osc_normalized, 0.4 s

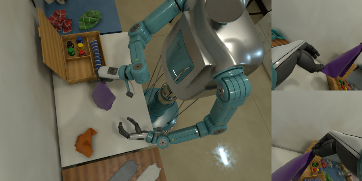R 504 25 442, 32 -18 -93, 83 -42 37, 0, tips 14 41 125, 22 50 125, 4 47 124. L 412 207 250, 38 -92 -9, -92 -38 0, 34, tips 15 -22 124, 21 -71 125, 4 -71 125. Base. Camera 531 404 1275, -20 -33 -92, -96 23 12

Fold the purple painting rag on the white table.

[-0.017, -0.013, -0.030, -0.211, 0.139, 0.132, 1.00, 0.000, 0.000, 0.000, 0.000, 0.000, 0.000, 0.000, 0.000, 0.000, 0.000, 0.000, 0.000, 0.000, 0.000, 0.000, 0.30, 0.000, 0.000, 0.000, 0.000, 0.000, 0.000, 0.000, 0.000, 0.000, 0.000, 0.000, 0.000]
